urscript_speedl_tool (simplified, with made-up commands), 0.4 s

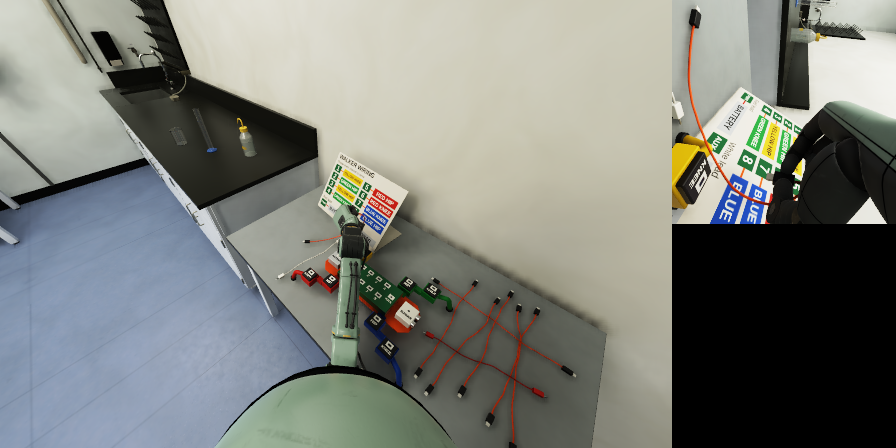R 81 599 649, 56 49 67, -68 -18 71, 1, tips 23 42 129, 24 69 131, 8 54 78, -14 51 68. Base. Head 0 44. Camera 772, 0 69 72, 100 0 0

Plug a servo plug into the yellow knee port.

speedl(in_tool([0.075, -0.041, 0.069, 0.00, 0.00, 0.00]), a=5)
rq_move(255)
set_thumb([0.000, 0.000, 0.000])
set_index([0.000, 0.000, 0.000])
set_middle([0.000, 0.000, 0.000])
set_ring([0.000, 0.000, 0.000])
set_base([0.000, 0.000, 0.000])
set_head([0.00, 0.00])
